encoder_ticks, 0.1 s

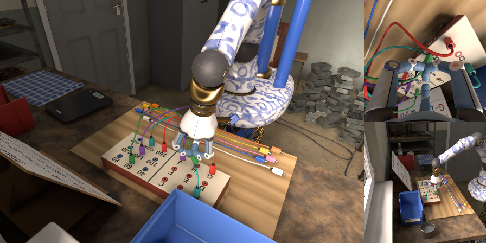R joints -24 35 -21 92 7 57 -11, 548 56 88, -2 -11 -99, 97 25 -5, 1, tips 0 -9 133, 5 3 131, -8 6 133. Torso joints 575. Base. Camera 968 264 521, -71 -41 -58, -52 85 3
1772,2448,1815,3094,2123,2695,1918,1,0,-9,133,5,3,131,-8,6,133,575,0,0,2048

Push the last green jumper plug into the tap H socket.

1791,2440,1834,3100,2154,2681,1897,0,0,-1,127,-2,-1,125,3,-2,124,575,0,0,2048
